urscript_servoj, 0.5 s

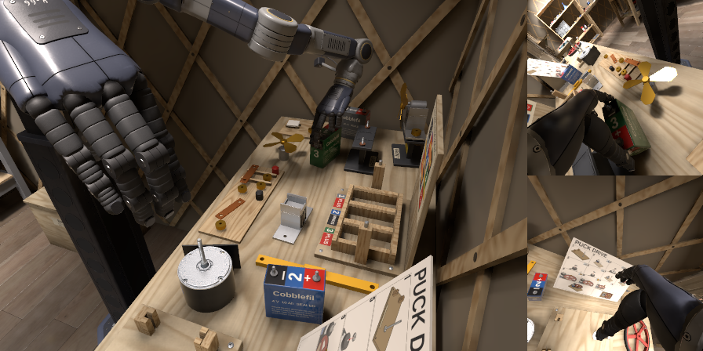R joints 77 84 -58 114 68 -97 46, 439 -349 416, 1 1 -100, 95 -30 1, 96, tips 15 -12 123, 21 106 124, 4 106 125, -13 107 122, -28 104 102. L joints 7 66 93 43 -64 -106 -162, 464 361 89, 0 0 -100, 31 95 0, 96, tips 14 19 121, 22 -111 122, 4 -115 124, -10 -40 66, -21 -39 60. Torso joints 709. Base. Camera 642 -532 574, -32 75 -57, 93 36 -5
servoj([1.3421, 1.4674, -1.0101, 1.9953, 1.1909, -1.6904, 0.7942]) # right
rq_move(0) # right
set_thumb([0.015, -0.012, 0.123]) # right
set_index([0.021, 0.106, 0.124]) # right
set_middle([0.004, 0.106, 0.125]) # right
set_ring([-0.013, 0.107, 0.122]) # right
set_little([-0.028, 0.104, 0.102]) # right
servoj([0.1242, 1.1594, 1.6254, 0.7508, -1.1182, -1.8523, -2.8222]) # left
rq_move(0) # left
set_thumb([0.014, 0.019, 0.121]) # left
set_index([0.022, -0.111, 0.122]) # left
set_middle([0.004, -0.115, 0.124]) # left
set_ring([-0.010, -0.040, 0.066]) # left
set_little([-0.021, -0.039, 0.060]) # left
set_torso([0.709])
set_base([0.000, 0.000, 0.0000])

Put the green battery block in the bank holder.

servoj([0.1231, 1.1600, 1.6253, 0.7525, -1.1187, -1.8526, -2.8235]) # left
rq_move(22) # left
set_thumb([0.015, -0.012, 0.127]) # left
set_index([0.024, -0.097, 0.127]) # left
set_middle([0.006, -0.095, 0.126]) # left
set_ring([-0.010, -0.040, 0.064]) # left
set_little([-0.021, -0.040, 0.059]) # left
set_base([0.000, 0.000, -0.0001])
